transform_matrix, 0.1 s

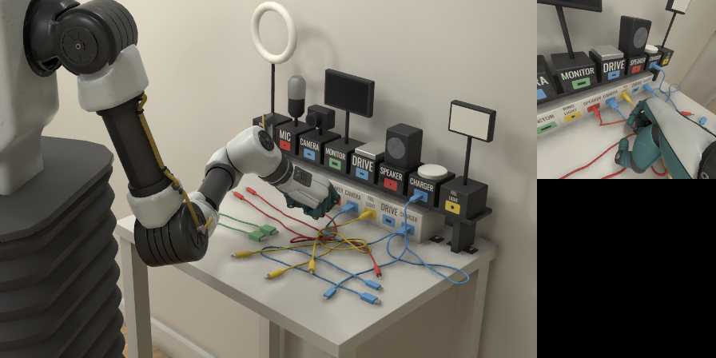R 449 -422 43, 46 4 -89, 10 -100 0, 14, tips 17 26 107, 18 67 108, 7 44 74, -10 40 66, -21 39 60. Base. Camera -1090 -732 809, 88 23 -41, 26 -97 1
matrix: 0.885 0.098 0.456 0.449 0.088 -0.995 0.042 -0.422 0.458 0.003 -0.889 0.043; gripper: 0.014; thumb: 0.017 0.026 0.107; index: 0.018 0.067 0.108; middle: 0.007 0.044 0.074; ring: -0.010 0.040 0.066; little: -0.021 0.039 0.060
base: 0.000 0.000 0.000

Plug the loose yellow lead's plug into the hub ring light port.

matrix: 0.858 0.260 0.443 0.440 0.231 -0.966 0.118 -0.424 0.458 0.001 -0.889 0.044; index: 0.017 0.068 0.108
